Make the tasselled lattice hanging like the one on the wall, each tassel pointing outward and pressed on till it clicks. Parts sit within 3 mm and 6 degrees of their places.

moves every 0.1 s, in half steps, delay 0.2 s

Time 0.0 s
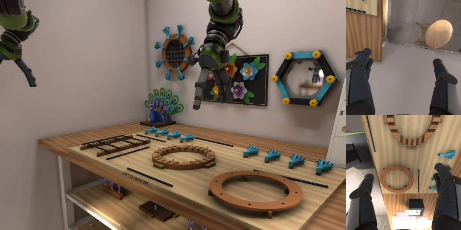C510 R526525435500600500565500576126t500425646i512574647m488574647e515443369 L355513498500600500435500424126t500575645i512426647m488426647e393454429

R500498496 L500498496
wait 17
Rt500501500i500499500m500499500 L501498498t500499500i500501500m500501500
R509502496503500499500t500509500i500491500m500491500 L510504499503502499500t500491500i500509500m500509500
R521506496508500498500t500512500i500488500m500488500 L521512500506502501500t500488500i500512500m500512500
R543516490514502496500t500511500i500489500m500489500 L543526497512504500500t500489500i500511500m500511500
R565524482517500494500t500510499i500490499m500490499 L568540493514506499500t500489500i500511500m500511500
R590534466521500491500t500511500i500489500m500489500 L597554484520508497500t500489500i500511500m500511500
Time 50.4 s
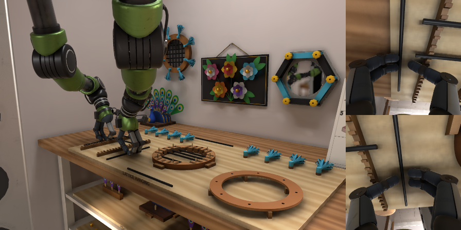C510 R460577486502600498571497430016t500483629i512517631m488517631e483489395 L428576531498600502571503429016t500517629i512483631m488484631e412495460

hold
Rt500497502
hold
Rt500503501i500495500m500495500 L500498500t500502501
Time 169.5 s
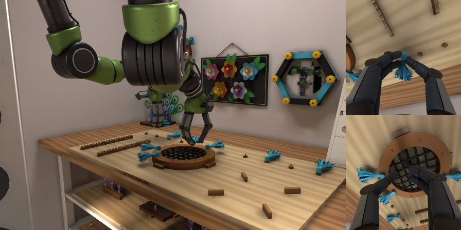C510 R521560466496600499410495457022t500480646i512519647m488519647e492497374 L483558529500600497480502598006t500512645i512489647m488488646e428496449

R667498468498606499500 L565500337498578499500
R662500470498602499500 L565500337498576499500
R645500472498592499500 L566500335498576499500
R622502475499578497500 L564500334498576499500
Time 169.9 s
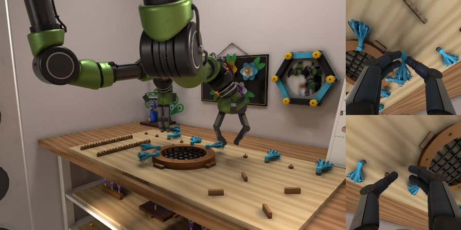C510 R548560462496600501401496515022t500480646i512519647m488519647e501493384 L494558503499600498523502597006t500512645i512489646m488489646e420499437

R590510480499558497500 L566500335498578499500
R559518485498540499500 L565500337498578499500
R533522491498522499500 L562500342497574498500
R514520496 L557500351497570498500
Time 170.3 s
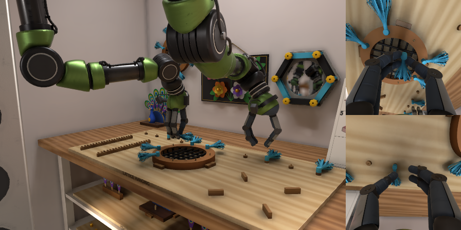C510 R569560458497600502418496558022t500480646i512519647m488519647e513486394 L504558477498600499561503579006t500512645i512489646m488489646e414500432

R504514498 L550502372498560499500
L539508398498548499500
L528518431498532499500
L516526459498518499500
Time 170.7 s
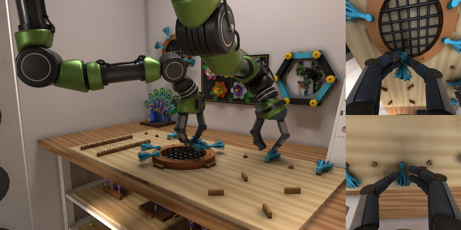C510 R574564457497600502424496565022t500480646i512519647m488519647e517483397 L514558453497600499587503549006t500512645i512489646m488489646e414500431

L509526480
L502522492498504499500
L499514497
L498508499
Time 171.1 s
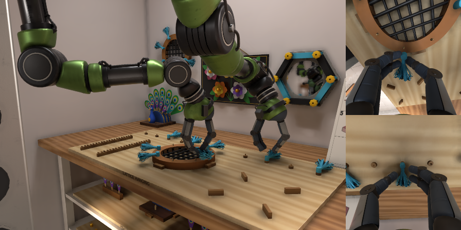C510 R574564457497600502424497565022t500480646i512519647m488519647e517483397 L518561444497600500593503536006t500512645i512489646m488489646e416500431

hold
hold
hold
hold
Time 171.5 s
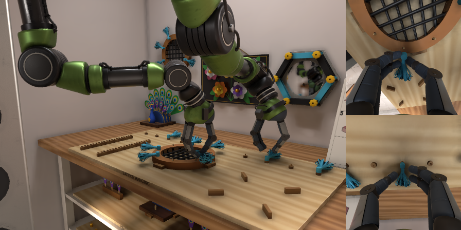C510 R573564457497600502424497565022t500480646i512519647m488519647e517483397 L518563444498600499594503535006t500512645i512489646m488489646e417500431

hold
L498500499
L497500501
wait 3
R500510500 L497500501
R501522498 L495502504
R501530498501500498500 L492504509
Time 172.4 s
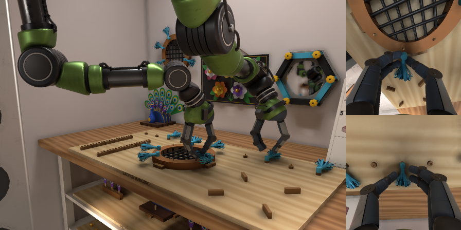C510 R573564457497600502424497565022t500480646i512519647m488519647e517483397 L518563444498600499594503535006t500512645i512489646m488489646e416500431

R501530498 L491506511
R500524500 L494508510
R498516499 L497510505502500501500
R498510499 L497512501
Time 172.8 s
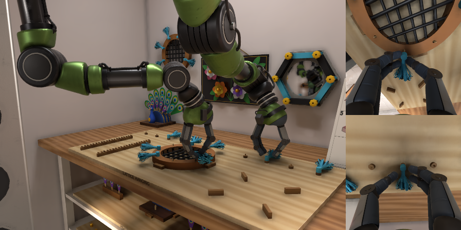C510 R574569457498600502424497565022t500480646i512519647m488519647e518482399 L517564445498600499594503535006t500512645i512489646m488489646e416500431

L498512499
hold
L498504499
hold
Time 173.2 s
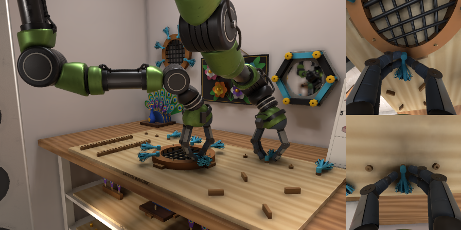C510 R574571457498600502424497565022t500480646i512519647m488519647e519481400 L516566446497600499594503535006t500512645i512489646m488489646e416500431

hold
hold
Rt500505500i500495500m500494500 L498500499t500496499i500504498m500503499
R498498496 Lt500500501i500501500m500501500
Rt500505500i500495500m500494500 L498502499t500502500i500499500m500498500
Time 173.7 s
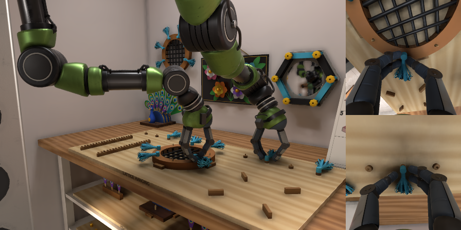C510 R574571457498600502424497565022t500480646i512519647m488519647e519481400 L516567446497600499594503535006t500512645i512489646m488489646e416500431

Rt500505500i500494500m500494500 Lt500503499i500497500m500497500
Rt500505500i500495500m500494500 L498498499t500504500i500496500m500496500
Rt500505500i500499500m500494500 L500494500t500506500i500494500m500494500
Rt500503499i500497499m500497499 L500486500t500507501m500496501
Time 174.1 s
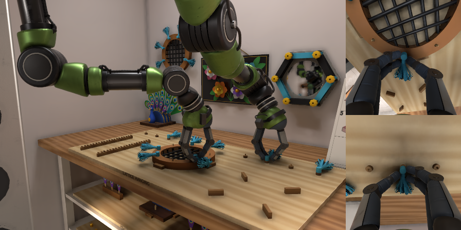C510 R574571457498600502424497565010t500486646i512514647m488512647e519481400 L516567446497600499594503535010t500513645i512487647m488487646e416500431

R498498499t500506497i500494497m500495497 L501480498t500504500
R498496499t500509495i500491496m500492496 L499476497m500499500
R498494499t500510495i500491496m500492496 L498476499m500499500
R498488499 L494480499
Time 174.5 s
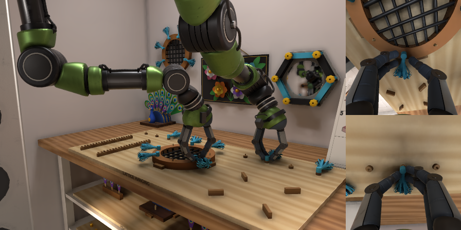C510 R574571457498600502424497565007t500487646i512513647m488510647e519481400 L516565446497600499594503535021t500520645i512482647m488482647e416500431

R497484498 L488484500
R498478499 L481492501
R498474499 L474498501
R498474499 L472502500
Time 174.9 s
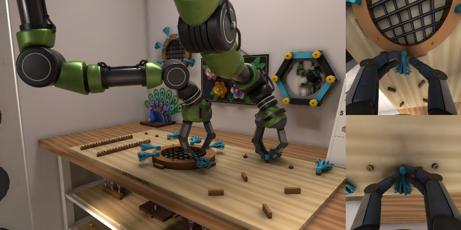C510 R574570457498600502424497565006t500488645i512512647m488510647e518482399 L516562446497600499594503535022t500520645i512481647m488481647e415500431

R498476499 L476506502500498500500
L484506500
hold
hold
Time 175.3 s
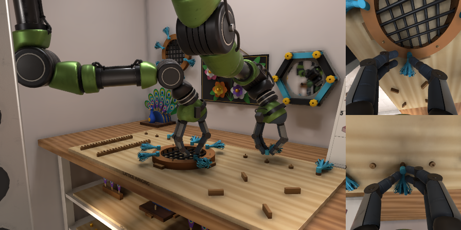C510 R574566457498600502424497565006t500488645i512512647m488510647e517483397 L512562446497600499593503535022t500520645i512481647m488481647e411500430

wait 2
L498504499
L497510501t500499501
L497518501
L496524500
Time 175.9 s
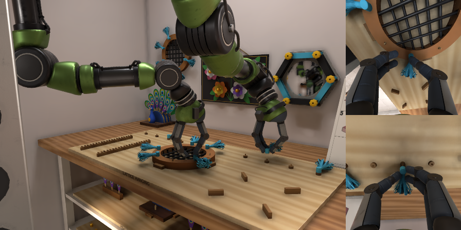C510 R574565457498600502424497565006t500488645i512512647m488510647e517483397 L511563446497600499593503536022t500520645i512481647m488481647e411500430

L494530499
L492532498t500502501
L490534497
Lt500505503
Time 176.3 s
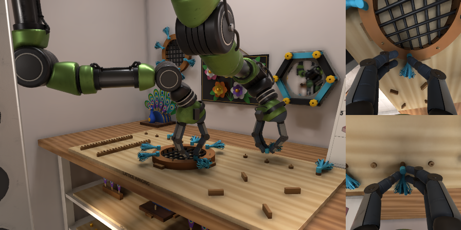C510 R574565457498600502424497565006t500488645i512512647m488510647e517483397 L512563447499600500593501536019t500517644i512481647m488481647e411500430

L488534498t500506504
Lt500508504
L486532497t500509505
R500498500 Lt500511505
R500490500 L486524497t500512505
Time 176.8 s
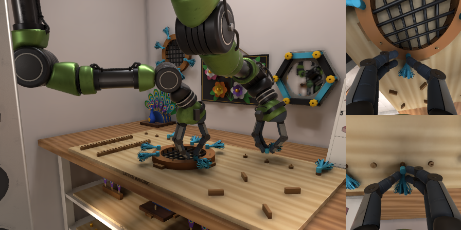C510 R574565457498600502424497565006t500488645i512512647m488510647e517483398 L513564447501600501593499536017t500515643i512481647m488481647e411500430

R500482500 L486516497t500513506
R497470498502504504500 L488500498t500513506
R490460497507510508500 L489484499t500513505
R474464492512526511500 L491478508499494506500t500512504
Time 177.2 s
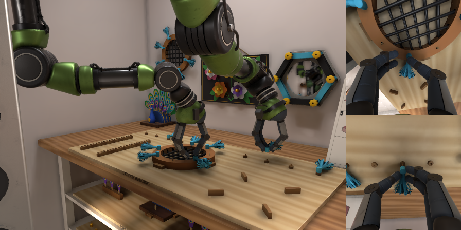C510 R574564457498600502424497565006t500488645i512512647m488510647e517483397 L512563446500600500593500536019t500517645i512481647m488481647e411500430

R459472491515542513500 L493474521498486503500
R435486484519564515500 L490478545499470502500t500496498
R419492481522582515500 L485486572500454500500t500492497
R403498477524594511500 L479494605500434500500t500492497
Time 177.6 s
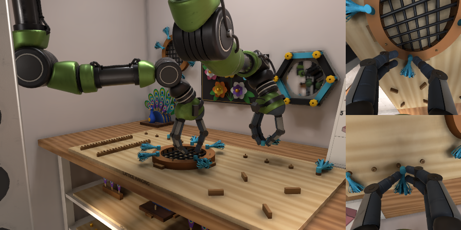C510 R569559456493599510436488576006t500488645i512512647m488510647e515486393 L511560448497600499592503540031t500529649i512481647m488481647e410500430

R395498477523602508500 L474498635500416500500
R393500478524604507500 L470500653500404500500
R390500479523606504500 L468500661502398501500
R390500479519608499500 L468498666502394501500
